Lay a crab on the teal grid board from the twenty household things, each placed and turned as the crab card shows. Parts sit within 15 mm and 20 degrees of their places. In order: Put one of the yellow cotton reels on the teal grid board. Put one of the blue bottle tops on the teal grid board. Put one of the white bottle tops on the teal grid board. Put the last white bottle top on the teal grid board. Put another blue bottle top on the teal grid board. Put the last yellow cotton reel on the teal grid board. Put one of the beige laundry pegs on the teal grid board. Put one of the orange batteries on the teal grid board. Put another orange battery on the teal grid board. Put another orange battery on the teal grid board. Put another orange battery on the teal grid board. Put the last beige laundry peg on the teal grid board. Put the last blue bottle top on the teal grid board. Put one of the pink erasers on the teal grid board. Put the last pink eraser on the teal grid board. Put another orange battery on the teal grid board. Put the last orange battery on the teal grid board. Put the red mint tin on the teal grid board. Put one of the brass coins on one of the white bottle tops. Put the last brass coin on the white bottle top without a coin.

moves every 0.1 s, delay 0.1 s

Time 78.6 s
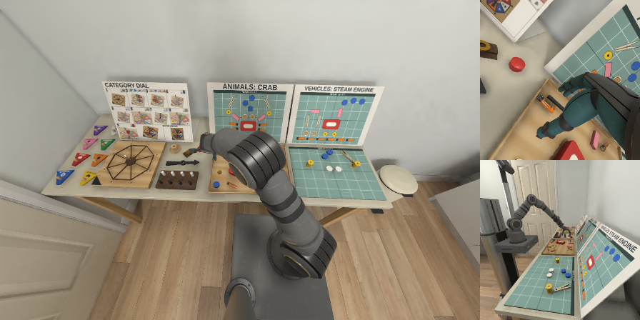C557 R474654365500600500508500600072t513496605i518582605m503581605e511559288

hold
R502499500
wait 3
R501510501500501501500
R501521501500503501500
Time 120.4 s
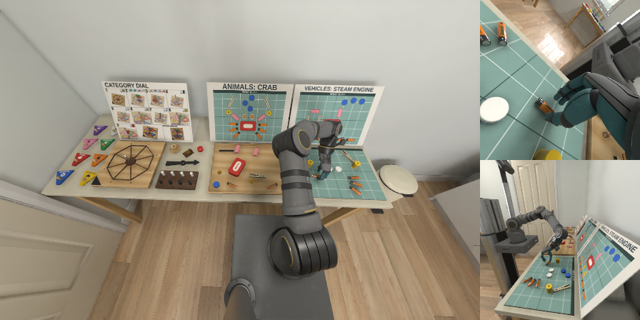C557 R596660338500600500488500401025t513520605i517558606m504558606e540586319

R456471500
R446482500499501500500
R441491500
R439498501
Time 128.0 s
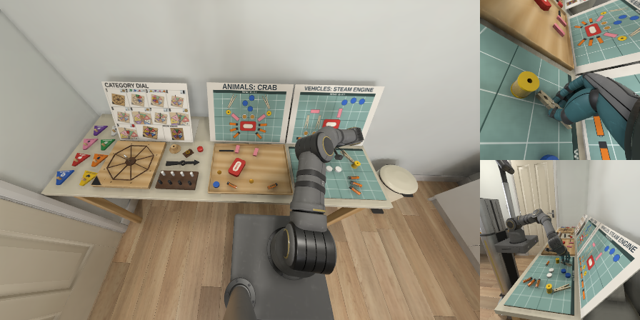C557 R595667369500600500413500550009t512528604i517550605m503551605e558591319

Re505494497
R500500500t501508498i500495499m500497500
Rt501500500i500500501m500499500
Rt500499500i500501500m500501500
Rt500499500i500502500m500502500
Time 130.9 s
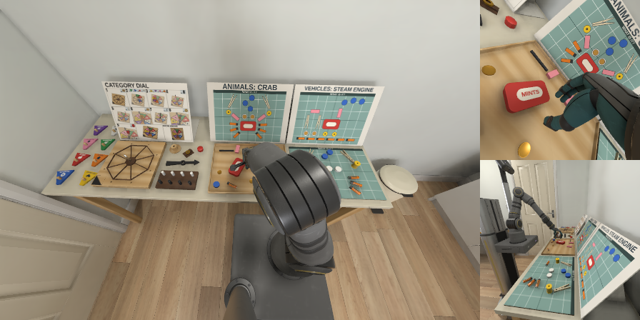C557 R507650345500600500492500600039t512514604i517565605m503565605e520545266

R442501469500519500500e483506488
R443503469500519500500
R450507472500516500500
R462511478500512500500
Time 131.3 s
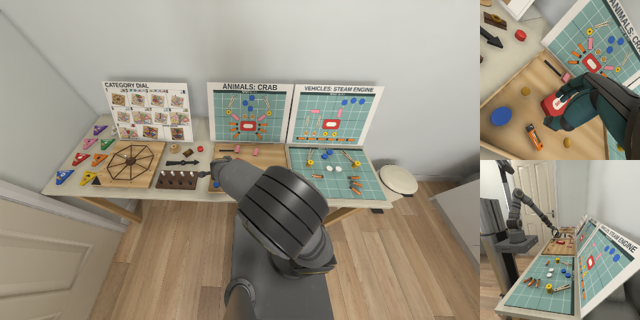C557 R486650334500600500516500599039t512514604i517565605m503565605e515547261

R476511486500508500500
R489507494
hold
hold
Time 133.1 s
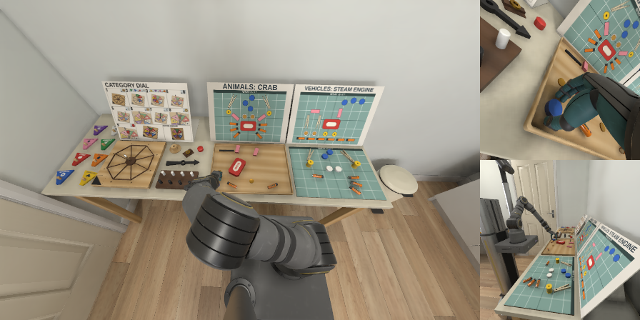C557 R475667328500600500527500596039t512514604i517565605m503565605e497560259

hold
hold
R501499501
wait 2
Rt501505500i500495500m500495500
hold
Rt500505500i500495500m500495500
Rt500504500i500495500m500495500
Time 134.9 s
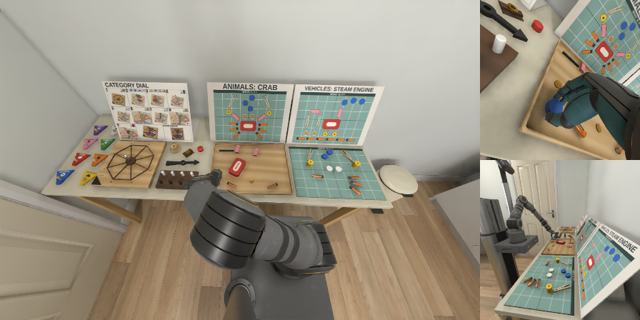C557 R476663329500600500527500596024t513520604i518557605m503557605e500557259

R548479522
R557488526i500490497m501495498
R561495527
R562499527
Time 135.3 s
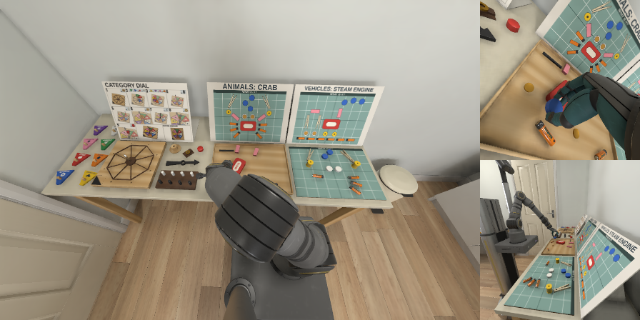C557 R491655335500600500527500596024t513520604i518557605m503557606e509550262

R562500526
R562500526
R562500525
R563500523
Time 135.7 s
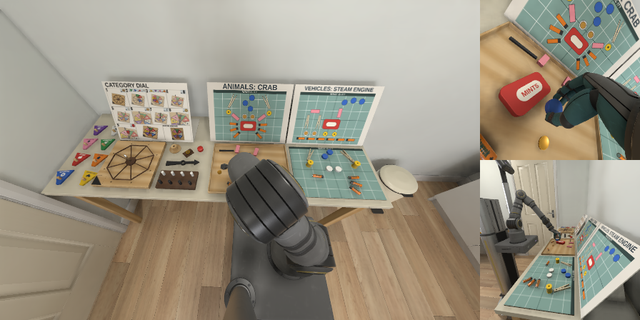C557 R512655345500600500527500596024t513520605i518556605m504556605e512549267

R563499522
R564499520
R565499519e512505531
R565500517e513507532
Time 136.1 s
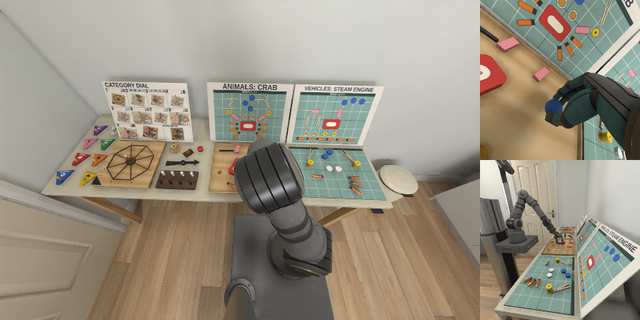C557 R532655352500600500527500596024t513520605i518556605m504556605e514550276

R566500515e514509533
R566500512e515511534
R566499510e516513534
R566499508e519515534
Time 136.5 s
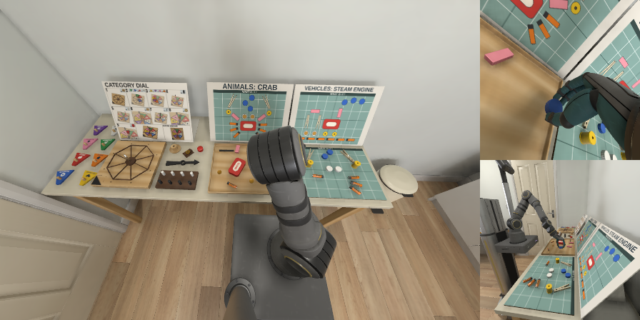C557 R558655358500600500527500596024t513520605i518556605m504556605e520553288

R567500507e523516533
R567500504e527517532
R567500502e530518530
R567499501t502515496i499492498m500496499e533519527
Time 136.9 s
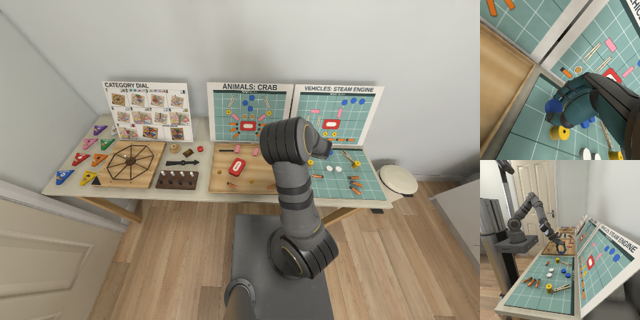C557 R581655360500600500527500596024t513520605i518556605m504556605e527559300

R567499500e537520525
R566502499e539522522
R564506498e542525520
R555513497
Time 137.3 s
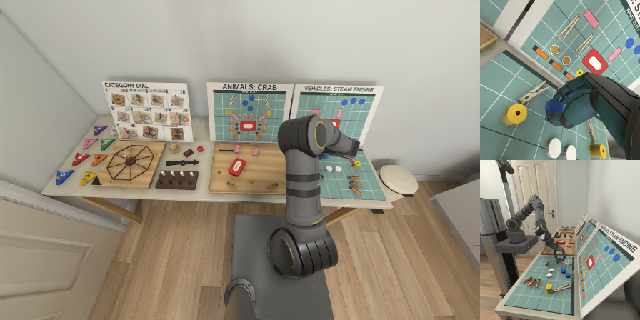C557 R605655360500600500527500596024t513520604i518557605m503557605e540566309

R540518498
R523517499
R510511500
hold
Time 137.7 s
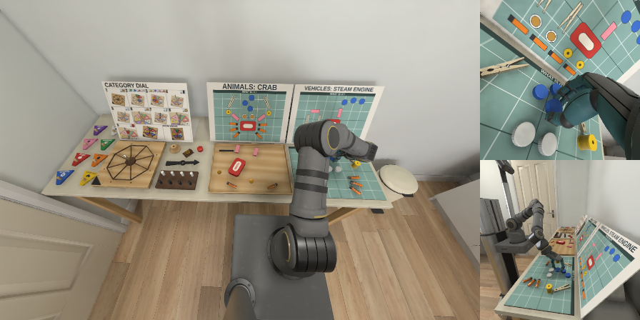C557 R621660359500600500527500596024t513521604i518557605m503557605e552574314

hold
hold
hold
hold
R500506500
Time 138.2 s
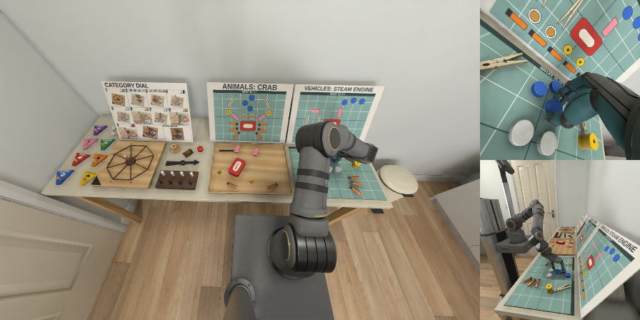C557 R621661359500600500527500596024t513521604i518557605m503557605e553575314

R500513500
R500515500
R500511500
R500506501
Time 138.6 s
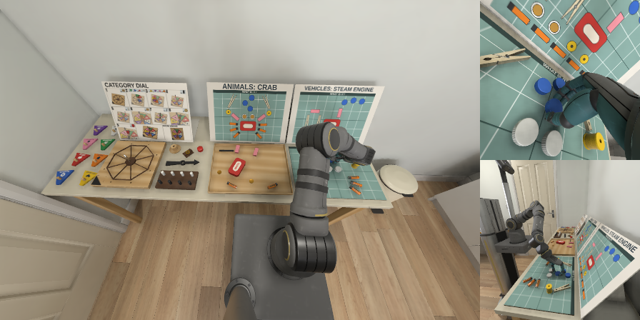C557 R621665359500600500527500596024t513521604i518557605m503557605e554577315

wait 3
Rt501510498i499493499m501496499
R500501500t500504500i500498500m500499500
Rt500499500i500501500m500501500
R500500500t500499500m500501500
R500499500t500498500i500502500m500502500
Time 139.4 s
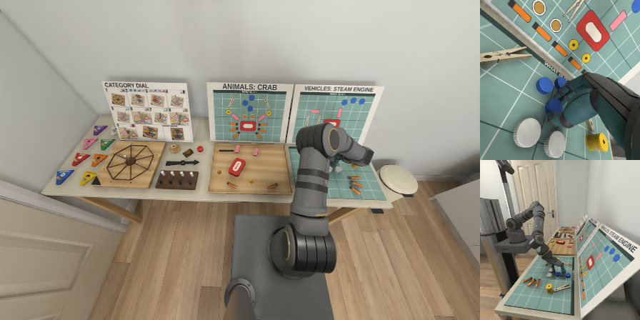C557 R621666360500600500527500596027t513519605i518558606m503558606e554578315

R500497500t500498500i500502500m500503500
R500490500t500495500i500506500m500507500
R498481500
R492470501500496500500
R482463503499492500500
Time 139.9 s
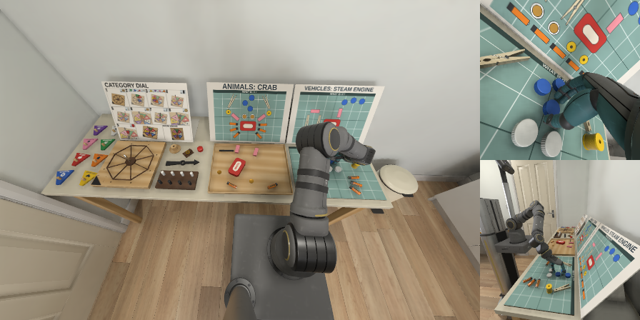C557 R621663360500600501527499596036t513515605i518563606m503563606e553576314

R467464505499485500500i499500500e480477488
R453471508500479500500t499500500e476479488
R443483509500474501500
R439492510500471501500
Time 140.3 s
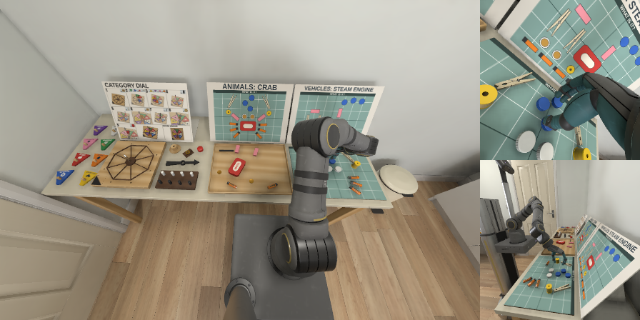C557 R611652361501600500512500599039t513514605i518564606m503565606e547568310

R437498510499471501500
R436500510500470500500
R436500510500471500500
R437500510500471501500
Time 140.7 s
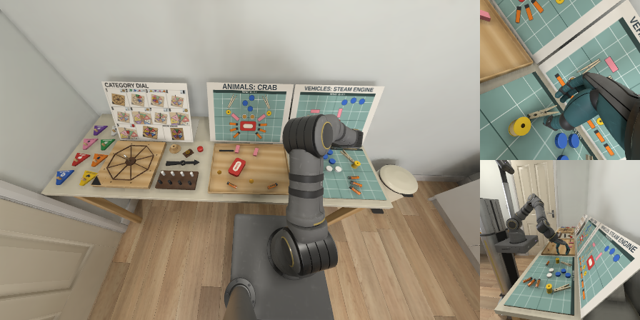C557 R589650365500600500477500597038t512514605i517564606m503565606e540563307

R437500510499471501500
R437500510500471500500e483501497
R437500510500471500500e482503498
R437500509500471501500e483504500
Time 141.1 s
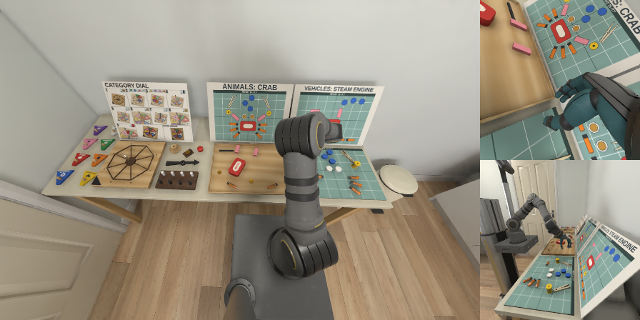C557 R567650368500600500444500583038t512514605i517564606m503565606e534561304

R437500510500471501500e485505501
R438500510500471501500e485507502
R439502510500472500500
R442505509500473500500
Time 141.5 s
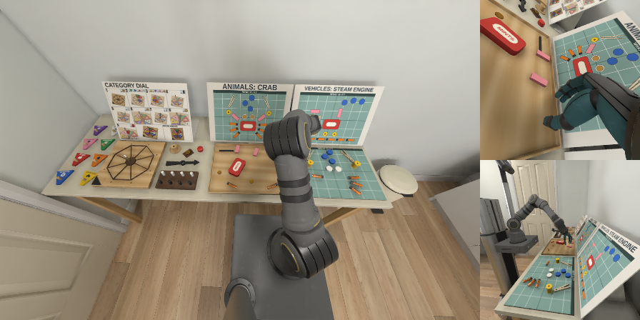C557 R544650372500600500419500558038t512514605i517564606m503565606e528563304

R453509507500478500500
R466512505500484501500
R482509502
R493504501500497501500
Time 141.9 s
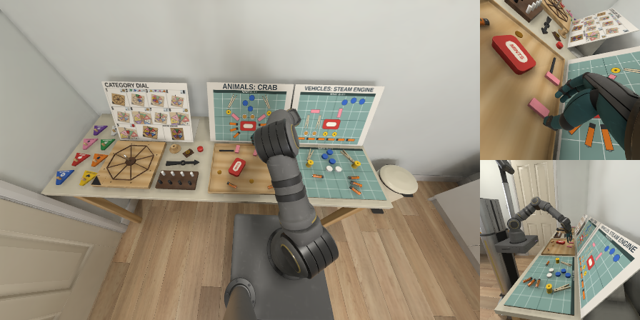C557 R527652375501600500405501533038t512514605i517564606m503565606e524568307

hold
hold
hold
R501510500t500501500i500498500m500499500
R501521500t501506499i500496499m500498499
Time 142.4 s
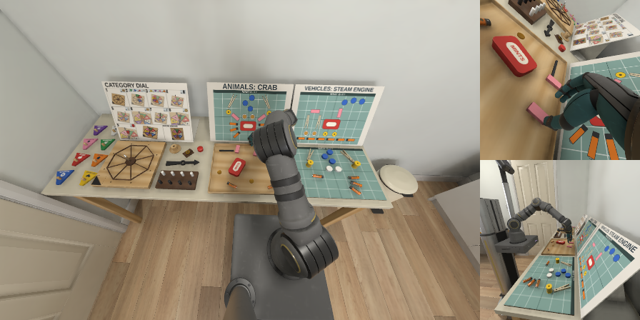C557 R524654375500600500405500530038t512514605i517564606m503565606e524569307

R501530500t500503500i500497500m500497500
R501530500t500503500i500498500m500498500
R501524500t500507499i500495499m500497499
R501516500t500501500i500499500m500499500
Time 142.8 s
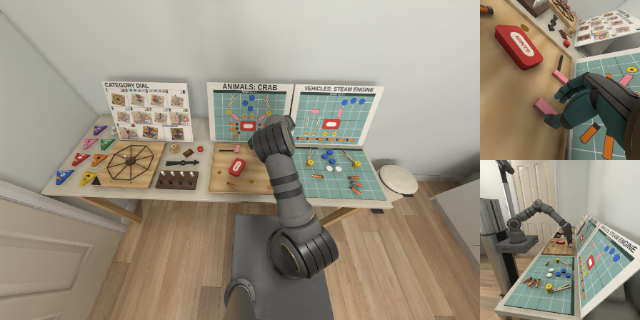C557 R525662375500600500405500530032t513517604i517561605m503563605e524573310

R500509500m500498500
hold
Ri500501500m500499500
hold
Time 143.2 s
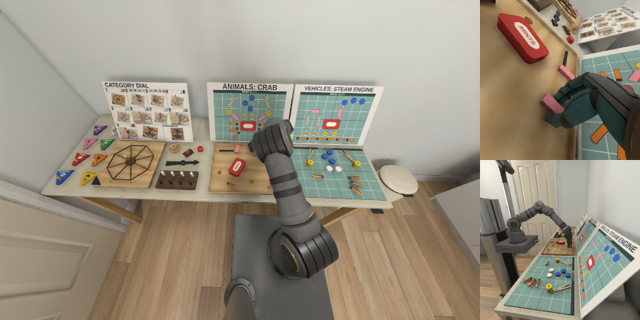C557 R525667375500600500405500530029t513519604i517560605m503561605e524575312

hold
R501499500t500505500i500495500m500495500
hold
Rt500505500m500495500
Rt500504500i500495500m500495500
Rt500504500i500495500m500495500
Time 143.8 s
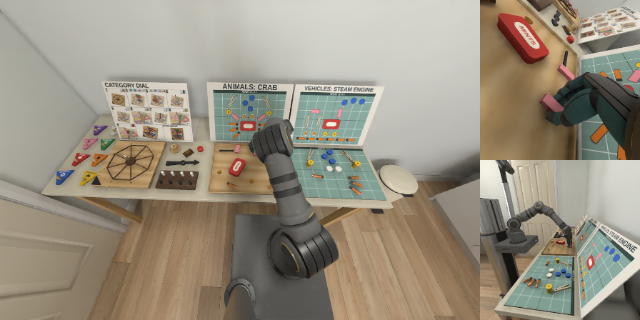C557 R525667375500600500405500530020t513523604i517556605m503556605e524575312

Rt500502500i500495500m500495500
Rt500503499i500498499m500499499
Rt501509497i500495498m500498498
R501495500t501515495i500492497m500497498
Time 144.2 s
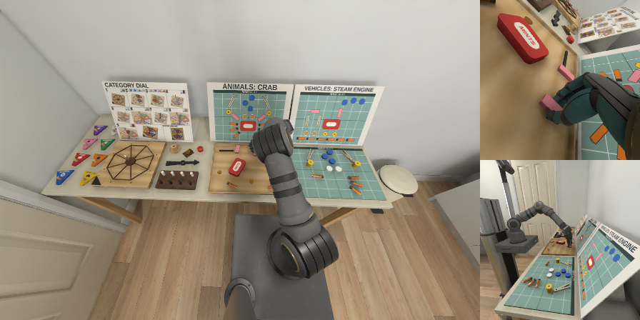C557 R525667375500600500405500530017t513523605i517553606m503553606e524575312

R502487499t501515495
R509477498500501500500i500491497m500495499
R522470495500503500500
R538471491500506500500m501494498
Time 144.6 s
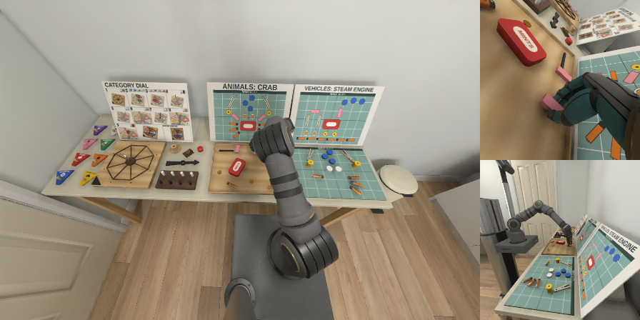C557 R525663375500600500405500530015t513525604i518553605m503554605e524573310

R551479487500508500500
R560489485500510500500
R564496484499510500500e520497503
R565498484499510500500e522501506
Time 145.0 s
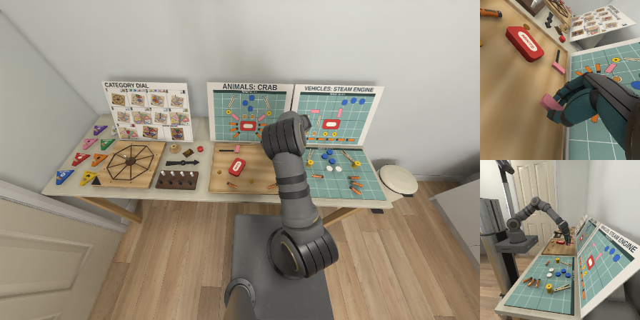C557 R541655371500600501408500539015t513525604i518553605m504553605e530567308

R565500484499510500500e524504507
R566500484500510500500e527505507
R566500483500510500500
R566500483500510500500
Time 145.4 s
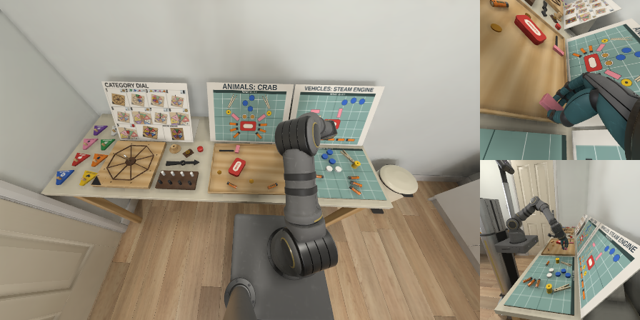C557 R564655365500600500413500550015t513525604i518553605m504553605e538568310

R565500484500511500500
R565500484500511499500
R565500484500510499500
R565500483500510499500
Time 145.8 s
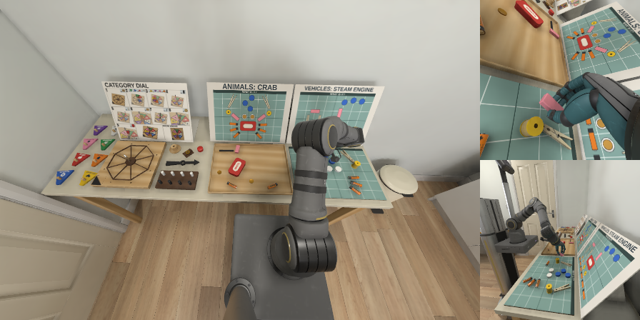C557 R587655359499600500421499561015t513525604i518553605m504553605e550571312

R565500483500510500500t502514496i499491497
R565499484500510500500
R565500484500510500500
R564502484500510500500
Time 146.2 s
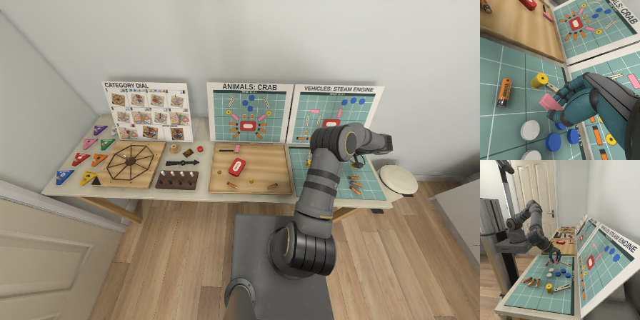C557 R610655353500600500429500570015t513525604i518553605m504553605e564577312

R562507484500510500500
R553513486500509499500
R539518490501507499500
R523517494
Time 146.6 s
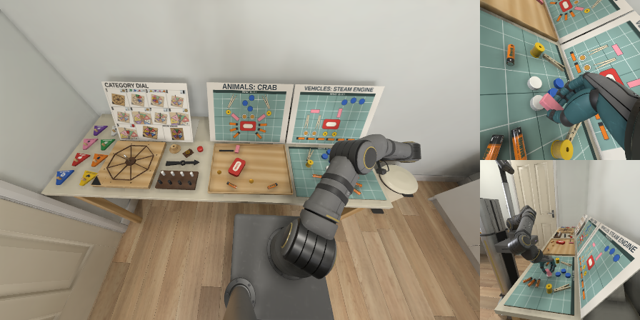C557 R632657347499600499437500578015t513525604i518553605m504553605e580586308

R510511498
hold
hold
hold
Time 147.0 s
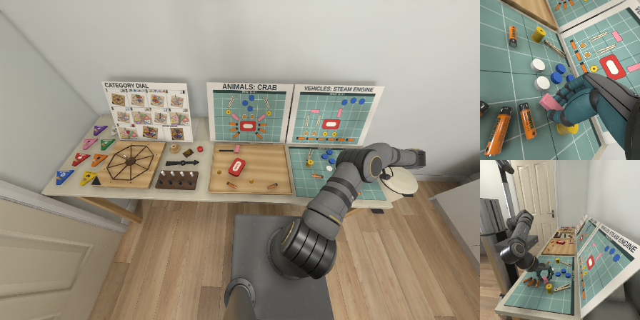C557 R638662346500600500440500580015t513525604i518553605m504553605e585591306

hold
hold
R500506501500501500500
R500513501
R500515501
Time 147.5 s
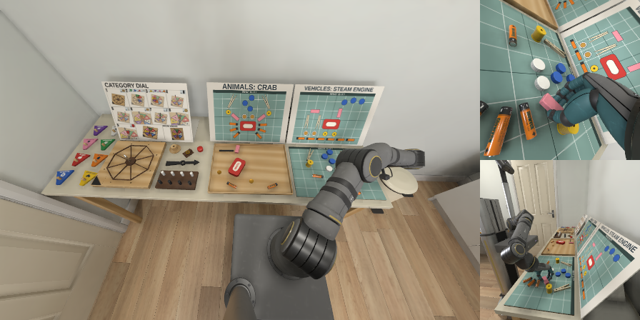C557 R638663346500600500440500580015t513525604i518553605m504553605e585591306

R500511500
R500505500
R500502500
hold
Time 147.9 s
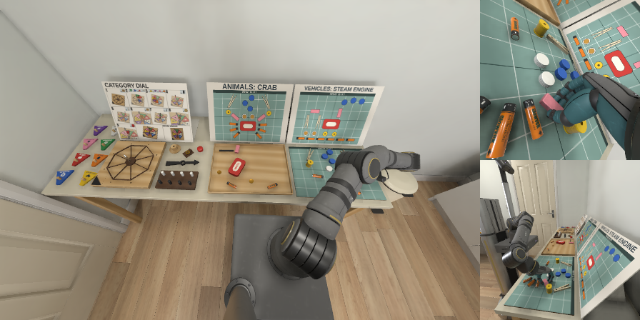C557 R638666346500600500441500581015t513525604i518553605m504553605e586594306

hold
hold
hold
R499500500
hold
hold
R499500500
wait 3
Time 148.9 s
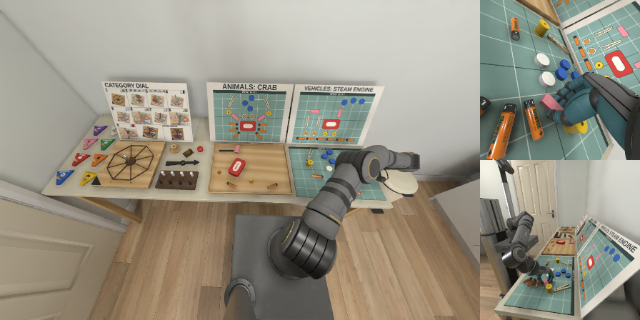C557 R638666346500600500441500581015t513525604i518553605m504553605e586593306

Rt501507499i500495499m500497499
R500501500t500501500i500499500m500499500
Rt500499500i500501500m500501500
R500500500t500499500i500502500m500502500
R500499500t500498500i500503500m500503500
R500497500t500498500i500503500m500503500
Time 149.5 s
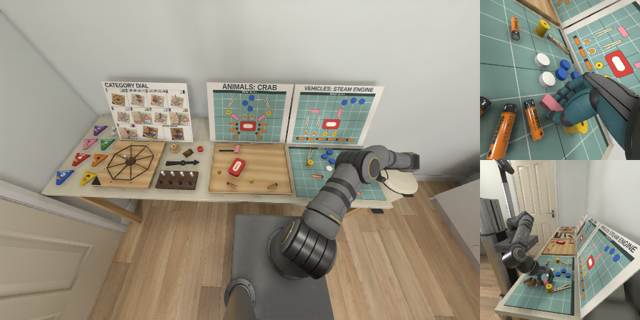C557 R638667346500600500441500581019t513523604i518554605m504554605e586593306

R499489500t500495500i500505500m500506500
R497479501t500496500
R489467503500498500500
R478461506499497500500i500502500
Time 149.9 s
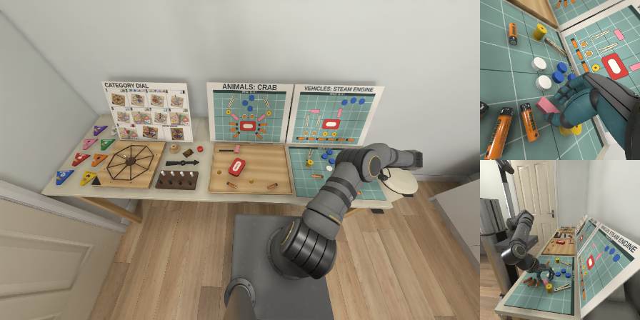C557 R637662346500600501441500580028t513519605i518559605m504560605e585591306

R462465510499494500500
R448474513500492500500m499500500e457469513
R439485515500490500500
R434493517500490501500
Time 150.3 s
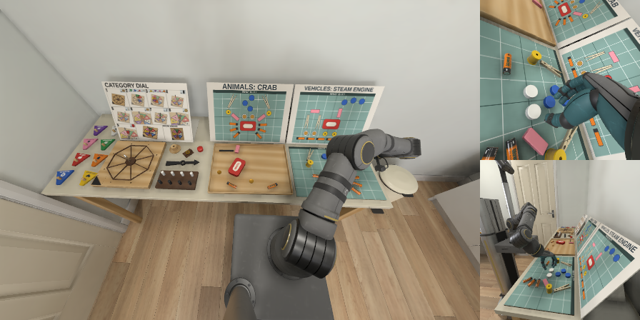C557 R624651350501600500435500576030t513518604i518561605m504561605e574580309

R433498517499489501500
R433500517499489501500
R434500516499489500500
R434500516500490500500
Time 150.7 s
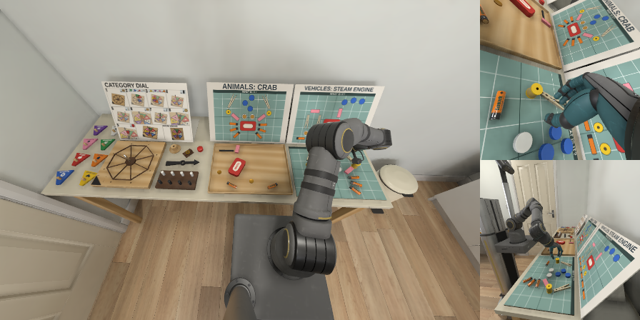C557 R600650356500600500426500567030t513518604i518561605m503561605e558572311

R434500516500490500500
R434500517500490501500
R434499517500489501500
R434500517500489501500e468495494
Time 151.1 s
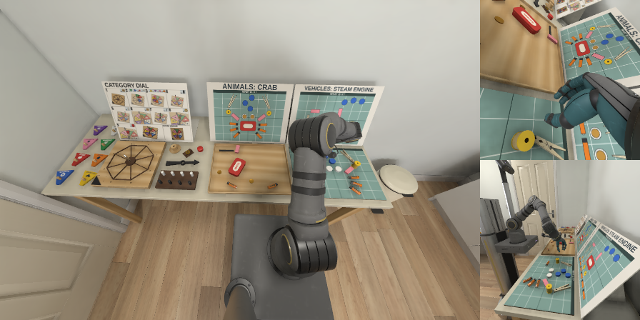C557 R577650362500600500418500557030t513518604i518561605m503561605e545567310

R434500517500489500500
R435500517500490500500
R435499517500490500500
R435499517500490500500
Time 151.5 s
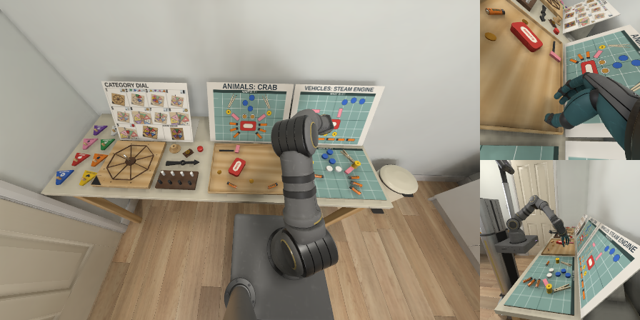C557 R553650368500600500411500546030t513518604i518561605m503561605e534565307

R434500516500490500500
R434500517500490501500
R434500516500490501500
R435500517500490501500
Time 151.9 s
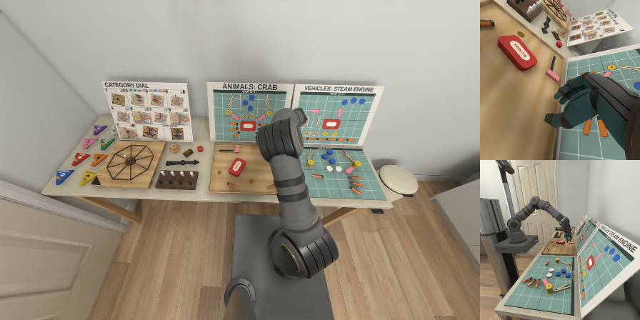C557 R530650374500600500406500534030t513518604i518561605m503561605e526566306

R436502516500490500500
R438504516500490500500
R450508513500492500500
R464512509501494501500
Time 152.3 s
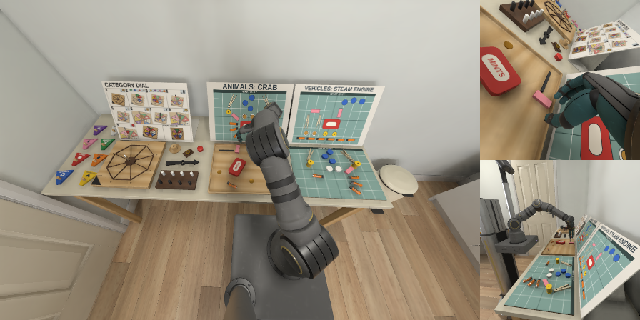C557 R507651380501600499403501522030t513518604i518561605m503561605e520571307

R481510505501497501500
hold
hold
hold
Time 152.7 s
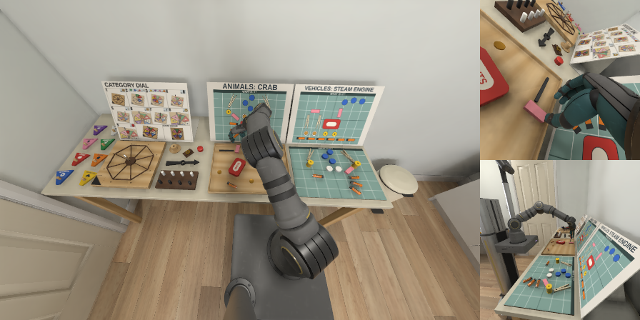C557 R500654381500600500402500519030t513518604i518561605m503561605e517575309

hold
hold
hold
R502499500
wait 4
R501510500
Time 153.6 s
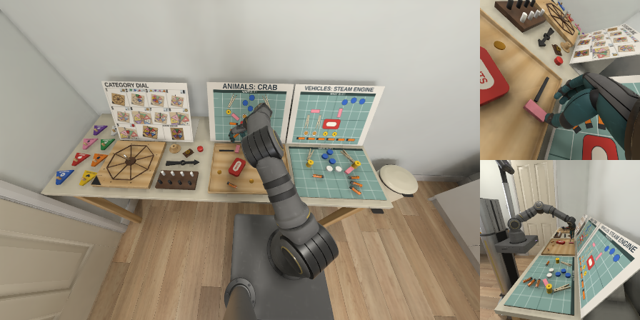C557 R500654381500600500402500519030t513518604i518561605m503561605e517575309

R501521500500499500500
R501529499
R501529500
R501523500
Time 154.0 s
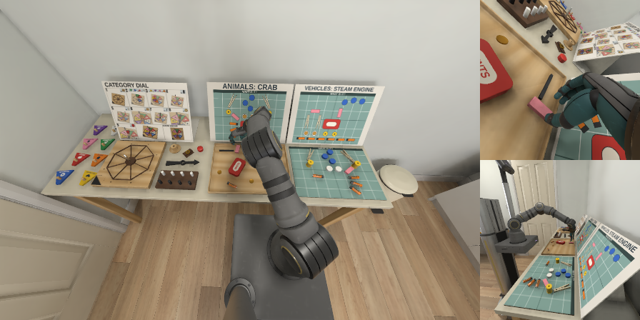C557 R500659381500600500402500518030t513518604i518561605m503561605e517578310

R500517500
hold
hold
R501500500
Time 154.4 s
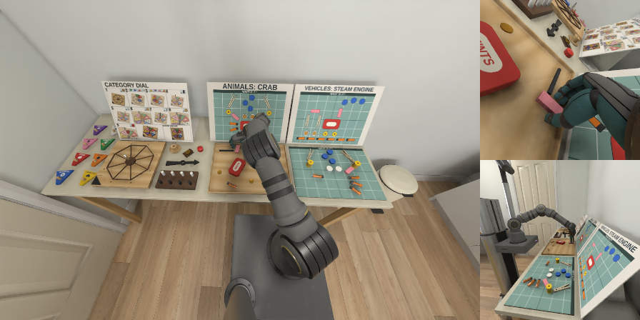C557 R500666381500600500402500518030t513518604i518561605m503561605e517582312

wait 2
Rt500505500i500495500m500495500
hold
Rt500505500i500495500m500495500
Rt500505500i500495500m500495500
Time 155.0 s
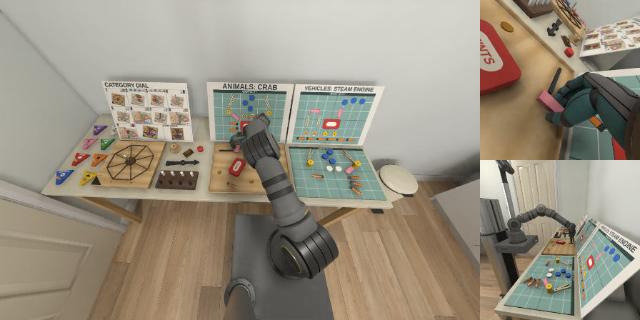C557 R500667381500600500402500518022t513522605i518557605m503557605e517582312

Ri500495500m500495500
Rt500504500i500495500m500494500
Rt500503499i500498499m500499499
Rt500510497i499495498m501498498
